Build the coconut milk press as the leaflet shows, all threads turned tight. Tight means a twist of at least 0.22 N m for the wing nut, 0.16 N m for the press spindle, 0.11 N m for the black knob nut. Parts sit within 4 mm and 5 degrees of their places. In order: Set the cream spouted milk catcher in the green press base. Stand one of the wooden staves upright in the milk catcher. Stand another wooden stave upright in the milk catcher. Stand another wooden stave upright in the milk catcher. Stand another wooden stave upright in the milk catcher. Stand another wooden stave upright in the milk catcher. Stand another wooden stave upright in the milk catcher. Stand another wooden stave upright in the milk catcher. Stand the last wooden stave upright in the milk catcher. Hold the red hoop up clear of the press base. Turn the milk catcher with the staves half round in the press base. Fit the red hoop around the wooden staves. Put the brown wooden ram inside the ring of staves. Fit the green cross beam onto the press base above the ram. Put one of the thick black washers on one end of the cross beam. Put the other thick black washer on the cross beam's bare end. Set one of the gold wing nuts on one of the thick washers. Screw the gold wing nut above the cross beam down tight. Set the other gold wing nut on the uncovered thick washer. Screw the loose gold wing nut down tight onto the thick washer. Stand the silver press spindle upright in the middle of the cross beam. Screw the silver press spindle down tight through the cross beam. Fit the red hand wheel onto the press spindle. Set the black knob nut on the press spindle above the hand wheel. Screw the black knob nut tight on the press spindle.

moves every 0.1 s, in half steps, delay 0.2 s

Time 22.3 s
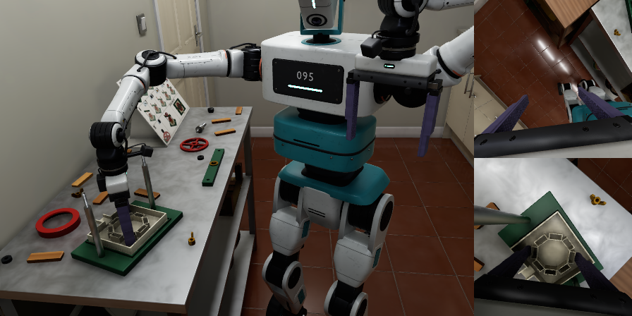C527 R420656454499600500531500405115e436569525 L568590421500600500423500564128e642522433

R498472507
R494462518500502500500
R489454532500506500495
R486446547500508500500
R480442562500508500489
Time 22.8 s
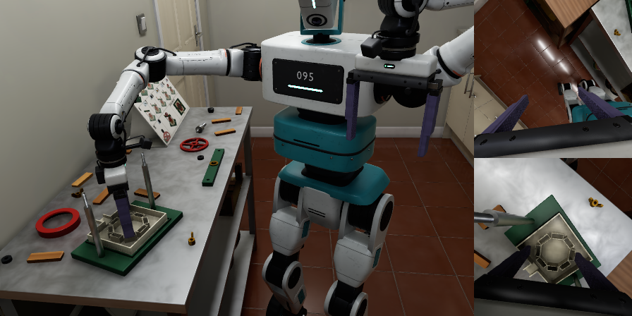C527 R419649457499600499530500405115e435565530 L568590420500600500423500564128e642522433

R473438575498508501500
R469434586500510500476
R464430593500510500500
R460428594500508500488
R458426592502508499500
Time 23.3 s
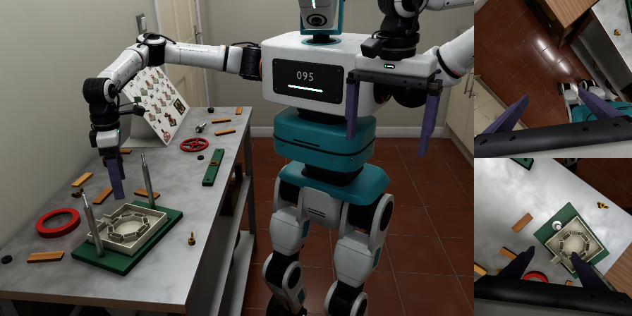C527 R413633474498600498523499403091e434560548 L568590421500600500423500564128e642522433

R457424590503508500487e513486558
R457422590503510500500
R458422592502512499494
R460422594502516499500
R461424592502520499500
